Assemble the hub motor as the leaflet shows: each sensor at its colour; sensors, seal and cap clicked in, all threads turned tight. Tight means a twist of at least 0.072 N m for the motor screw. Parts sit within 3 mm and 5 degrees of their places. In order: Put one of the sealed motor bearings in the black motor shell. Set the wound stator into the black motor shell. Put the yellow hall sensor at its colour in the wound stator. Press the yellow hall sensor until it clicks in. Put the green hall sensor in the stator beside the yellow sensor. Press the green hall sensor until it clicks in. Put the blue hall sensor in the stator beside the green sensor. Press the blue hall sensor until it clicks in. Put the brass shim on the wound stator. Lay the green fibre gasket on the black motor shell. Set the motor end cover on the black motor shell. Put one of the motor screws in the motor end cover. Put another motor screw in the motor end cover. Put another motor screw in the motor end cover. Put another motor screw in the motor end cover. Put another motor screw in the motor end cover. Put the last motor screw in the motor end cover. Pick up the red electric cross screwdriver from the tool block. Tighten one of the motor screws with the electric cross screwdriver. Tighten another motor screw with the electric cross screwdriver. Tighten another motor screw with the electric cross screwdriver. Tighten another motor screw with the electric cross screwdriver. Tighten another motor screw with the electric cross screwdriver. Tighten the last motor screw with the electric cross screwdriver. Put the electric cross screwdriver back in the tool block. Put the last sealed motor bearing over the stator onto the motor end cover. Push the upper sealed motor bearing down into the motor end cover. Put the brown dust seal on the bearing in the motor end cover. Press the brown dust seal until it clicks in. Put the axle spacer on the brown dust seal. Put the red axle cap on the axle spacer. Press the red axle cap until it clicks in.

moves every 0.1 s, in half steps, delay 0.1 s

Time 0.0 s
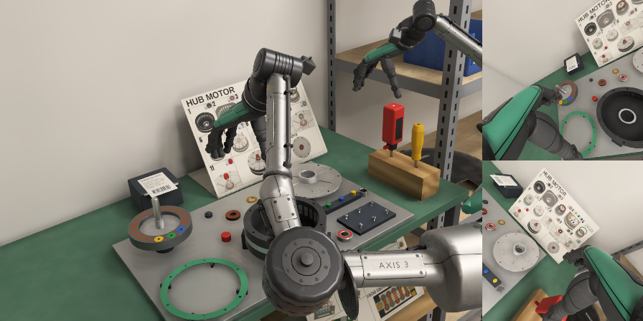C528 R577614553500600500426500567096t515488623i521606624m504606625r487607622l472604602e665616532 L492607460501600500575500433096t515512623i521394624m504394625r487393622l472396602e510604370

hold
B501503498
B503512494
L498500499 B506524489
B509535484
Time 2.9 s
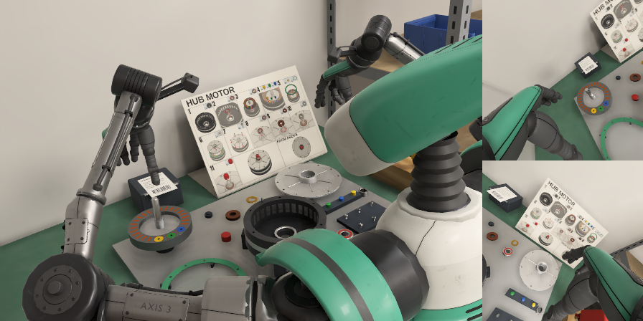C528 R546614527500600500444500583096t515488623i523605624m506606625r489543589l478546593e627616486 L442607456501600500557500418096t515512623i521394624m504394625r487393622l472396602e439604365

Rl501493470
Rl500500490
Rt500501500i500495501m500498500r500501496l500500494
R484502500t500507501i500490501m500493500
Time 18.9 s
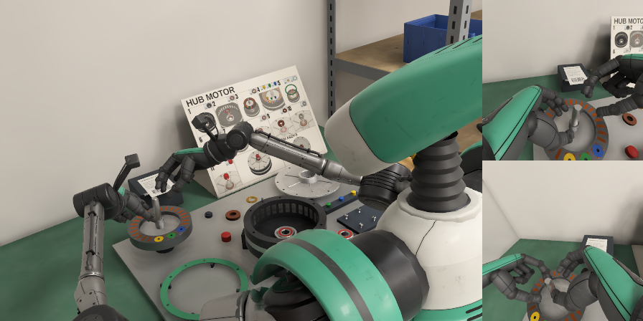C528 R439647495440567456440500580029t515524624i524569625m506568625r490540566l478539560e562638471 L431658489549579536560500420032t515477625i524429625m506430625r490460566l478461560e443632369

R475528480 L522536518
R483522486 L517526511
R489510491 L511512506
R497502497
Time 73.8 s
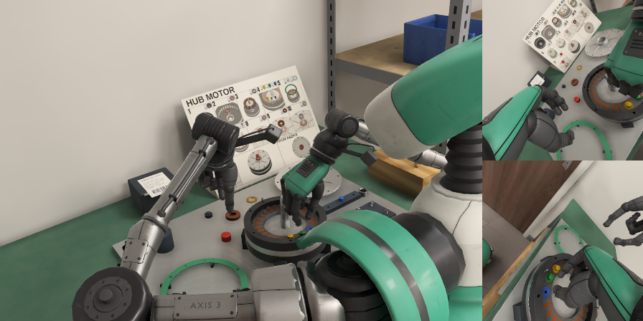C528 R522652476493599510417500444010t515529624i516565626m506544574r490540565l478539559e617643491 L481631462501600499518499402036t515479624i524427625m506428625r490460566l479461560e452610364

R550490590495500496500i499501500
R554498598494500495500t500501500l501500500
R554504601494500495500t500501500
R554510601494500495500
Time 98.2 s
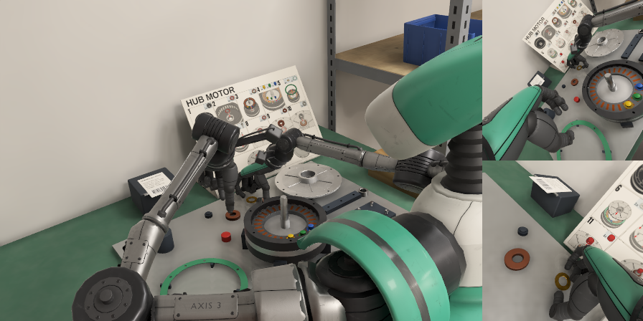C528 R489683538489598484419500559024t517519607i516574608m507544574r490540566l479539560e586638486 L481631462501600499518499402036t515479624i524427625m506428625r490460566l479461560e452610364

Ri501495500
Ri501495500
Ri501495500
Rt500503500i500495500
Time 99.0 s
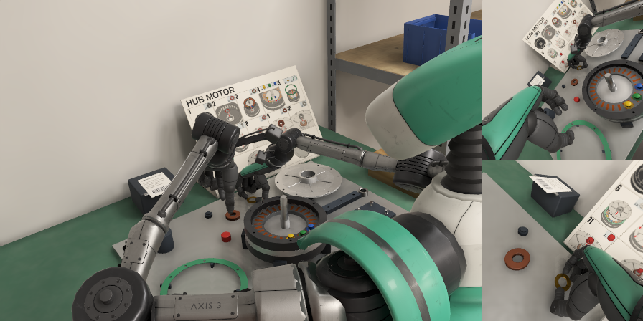C528 R489683538489598484419501559016t517524607i517566608m507544574r490540566l479539560e586638486 L481631462500600499518499402036t515479624i524427625m506428625r490460566l479461560e452610364

hold
Rm500500497r500500497l501500497
Rm500500497r500500497l500500497
hold
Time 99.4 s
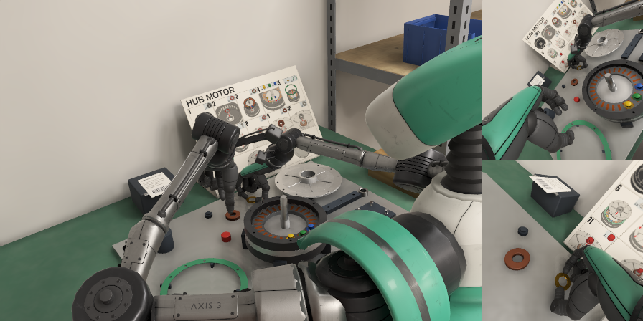C528 R489683538489598484419501559015t517525607i518566608m507544570r490540562l479539556e586638486 L481631462500600499518499402036t515479624i524427625m506428625r490460566l479461560e452610364

R498500499t500502499m500500497r500500497l500500498
R500482497
R503458490m500500497r500501498l500501498
R511432470
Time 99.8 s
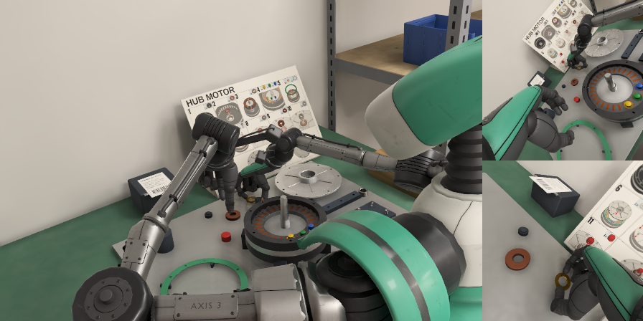C528 R489681537489598484419501559015t517525607i518566608m507544567r491540560l479539554e587637487 L481632462501600499518499402036t515479624i524427625m506428625r490460566l479461560e452610364

R522418445
R529414423t499502498m500501499r499501499l500501499
R532416410500500500500
R533420403
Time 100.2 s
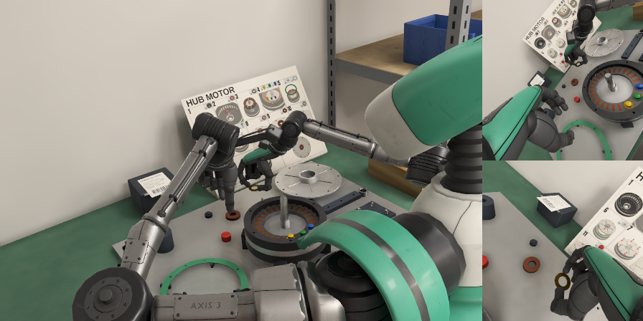C528 R495662522488598485419499559015t517525607i518566608m507544565r490541558l478541552e598640490 L481631462501600499518499402036t515479624i524427625m506428625r490460566l479461560e452610364

R536426400e535496511
R537432398
R537436395498498499500
R537446398
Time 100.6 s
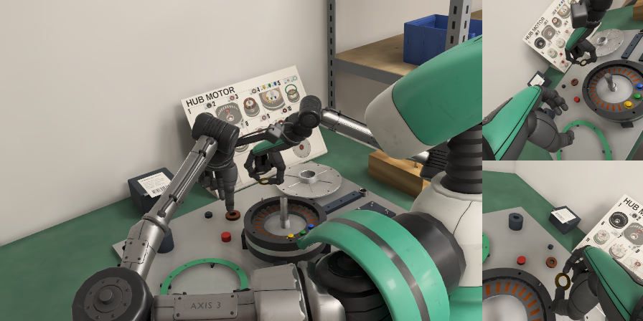C528 R502649503488598485419499559016t517525607i518566608m507545565r490541558l478541552e604639492 L481631462501600499518499402036t515479624i524427625m506428625r490460566l479461560e452610364

R533458406
R528478422
R521496440
R512514463
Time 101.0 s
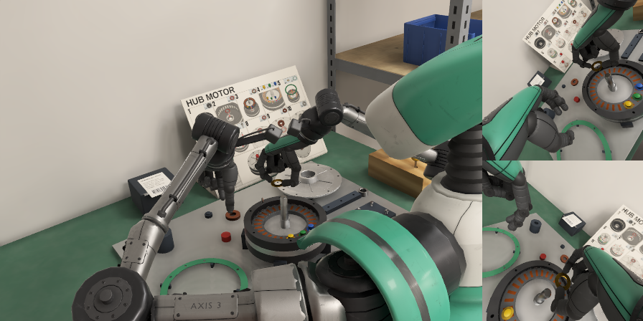C528 R508642485488598485419499559016t517525607i518566608m507545565r490541558l478541552e606640492 L481631462501600499518499402036t515479624i524427625m506428625r490460566l479461560e452610364

R504522485
R501516496
hold
R500500500
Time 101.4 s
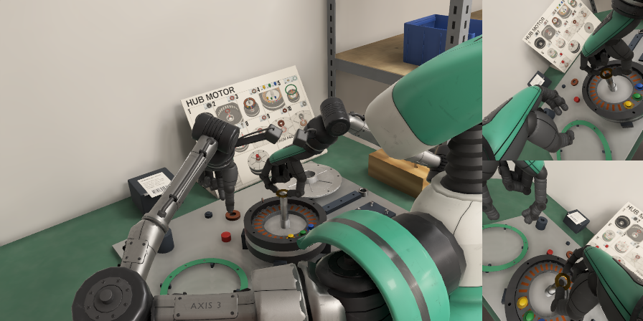C528 R509645482489598484419500559016t517525607i518566608m507545565r490541558l478541552e607642491 L481631462501600499518499402036t515479624i524427625m506428625r490460566l479461560e452610364

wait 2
R501504498
R503508500
R503510500
R500508500
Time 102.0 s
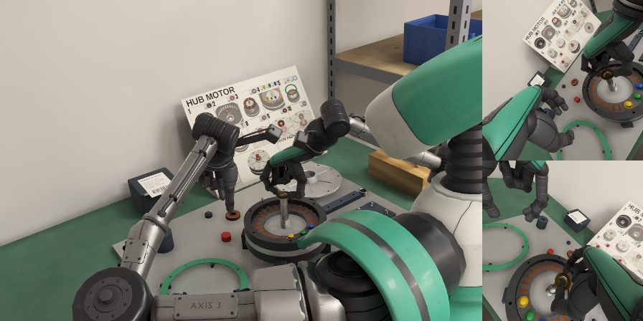C528 R510647482489598484419500559016t517525607i518566608m507545565r490541558l478541552e608643491 L481631462501600499518499402036t515479624i524427625m506428625r490460566l479461560e452610364

R500510500
R500510500
R500512500
R500510500
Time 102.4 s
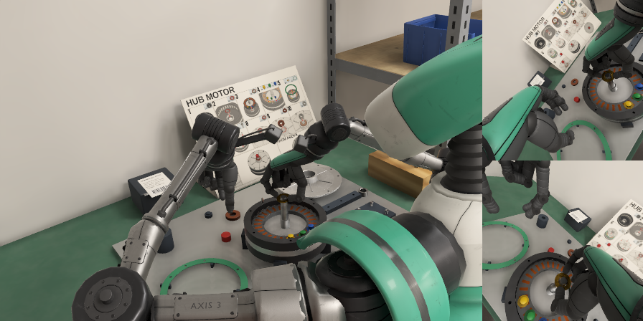C528 R509649482489598484419500559015t517525607i518566608m507545565r490541558l478541552e608644490 L481632462501600499518499402036t515479624i524427625m506428625r490460566l479461560e452610364

R500510500t499500499i500496498r500501500
R501510498m500500501r500501501l500500501
R501510498m500499502r500500502l501500502
R500510500501500498500
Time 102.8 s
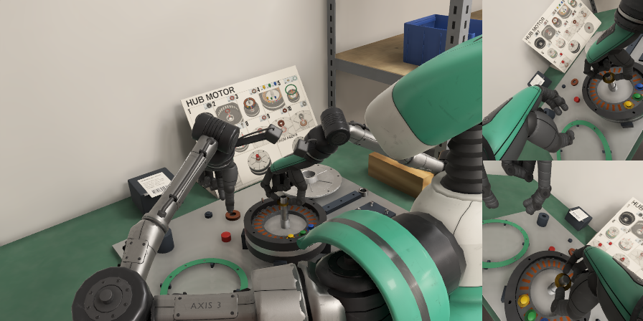C528 R509651482489598484419500559016t516524606i517566608m507544566r490542559l478541553e609645490 L481632462501600499518499402036t515479624i524427625m506428625r490460566l479461560e452610364

R500512500m500500502
R501512498
R503510500
R500500500
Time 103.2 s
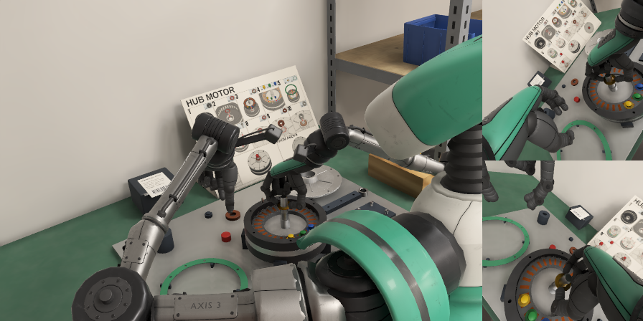C528 R509653482489598485419500559016t516524606i517566608m507544567r490542560l479541554e610646489 L481631462501600499518499402036t515479624i524427625m506428625r490460566l479461560e452610364

hold
R500496497
R501498498
hold
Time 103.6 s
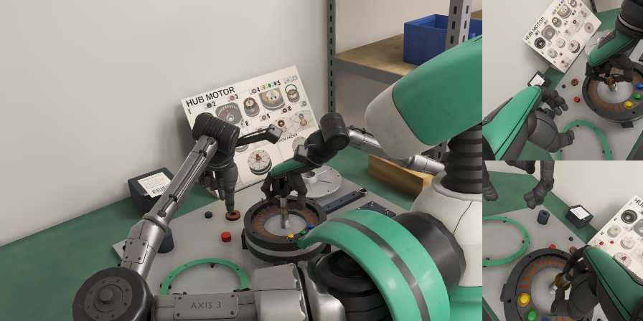C528 R509653482489598485419500559016t516524606i517566608m507544567r490542560l479541554e610646489 L481632462501600499518499402036t515479624i524427625m506428625r490460566l479461560e452610364

hold
hold
R500494500t501502499
R500488503
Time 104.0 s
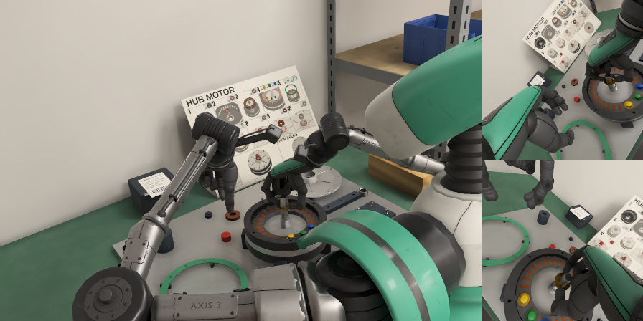C528 R509653482489598485419500558016t517524607i517566608m507544568r490542560l479541554e609645490 L481632462501600499518499402036t515479624i524427625m506428625r490460566l479461560e452610364

Rt500501500
R500496500
Rt499501499l500499501
hold
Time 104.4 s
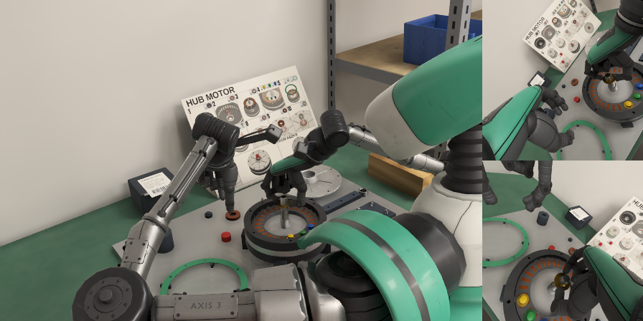C528 R509652482489598485419500558016t517524607i517566608m507544568r490542560l479540555e609645490 L481632462501600499518499402036t515479624i524427625m506428625r490460566l479461560e452610364

hold
R502502501
R502506501500500503500
R502510501
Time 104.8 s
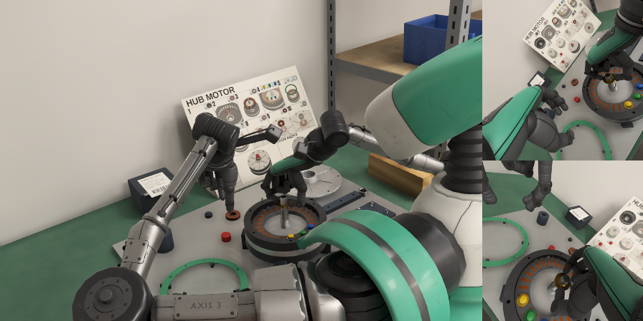C528 R509652482489598485419500558016t517524607i517566608m507544568r490541560l478540555e610645490 L481631462501600499518499402036t515479624i524427625m506428625r490460566l479461560e452610364

R500510500
R500510500
R500510500
R500510500
